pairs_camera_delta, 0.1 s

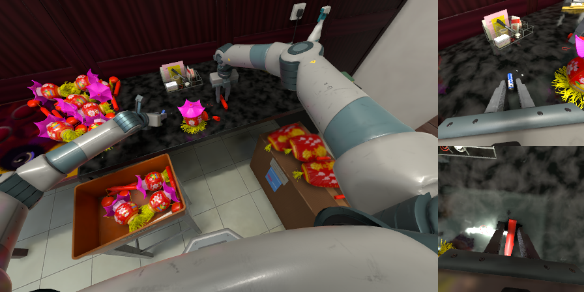R 17 -259 907, -4 44 90, 95 -26 17, 38. L -294 -155 831, 12 -29 95, 99 13 -9, 30. Camera 613, 0 -57 -82

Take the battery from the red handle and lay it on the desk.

R: position x=+0 y=-1 z=-2 rotation rx=+0.1 ry=+0.0 rz=+0.0 | L: position x=+0 y=-1 z=-1
